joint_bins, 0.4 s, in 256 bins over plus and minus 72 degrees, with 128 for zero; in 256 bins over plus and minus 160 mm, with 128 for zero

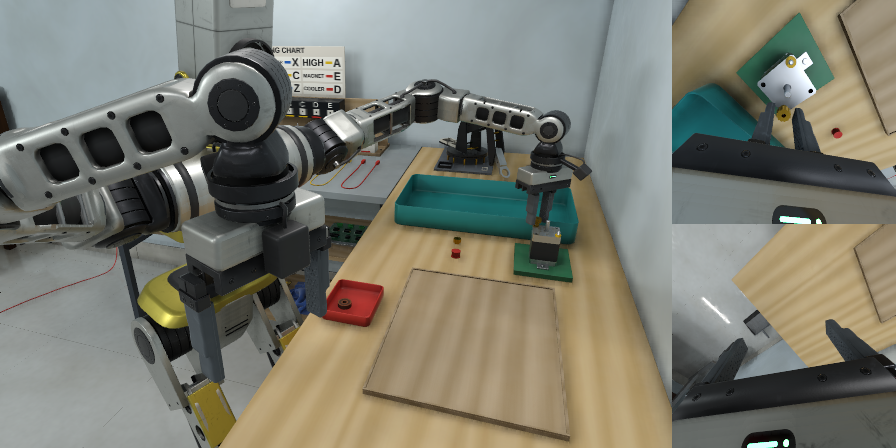R joints 125 44 -100 83 -67 107 -141, 462 -257 1099, 0 0 -100, 0 100 0, 110. L joints -34 104 24 76 104 -83 145, 388 571 907, -1 0 -100, -45 -89 0, 26. Torso joints 337. Base. Camera 758 -473 1369, -63 65 -42, 73 68 -3

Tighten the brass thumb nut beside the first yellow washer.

128 128 128 128 128 128 128 255 128 128 128 128 128 128 129 0 128 128 128 128
